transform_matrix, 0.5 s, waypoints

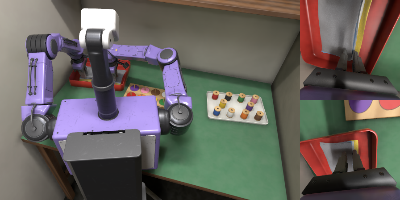R 579 19 846, 20 -5 -98, -95 22 -21, 20. L 620 196 846, 20 -5 -98, -95 22 -21, 20. Base. Camera -464 -86 1699, 70 -7 -71, -8 -100 2
right matrix: -0.222 -0.954 0.201 0.579 -0.975 0.217 -0.048 0.019 0.002 -0.206 -0.978 0.846; gripper: 0.020
left matrix: -0.225 -0.953 0.202 0.620 -0.974 0.220 -0.048 0.196 0.001 -0.207 -0.978 0.846; gripper: 0.020
base: 0.000 0.000 0.000

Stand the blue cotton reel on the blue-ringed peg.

right matrix: -0.221 -0.956 0.194 0.559 -0.975 0.218 -0.042 -0.001 -0.002 -0.198 -0.980 0.894; gripper: 0.023
left matrix: -0.216 -0.958 0.189 0.605 -0.976 0.211 -0.048 0.200 0.006 -0.195 -0.981 0.891; gripper: 0.023
